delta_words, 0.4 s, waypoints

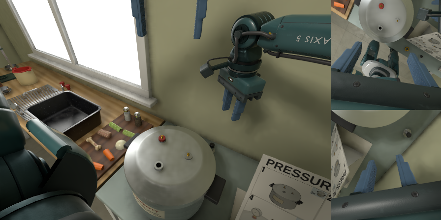R 187 270 341, 7 100 2, -26 -1 97, 37. L 5 48 279, 2 100 3, 97 -1 -22, 83. Base. Head 35 38. Camera 1421, 0 61 79, 100 0 0

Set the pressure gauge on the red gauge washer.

R near 1 tipleft 1 L left 1 down 79 away 65 tipaway 2 ccw 37 tipright 3 close 1 B500500500 E497498
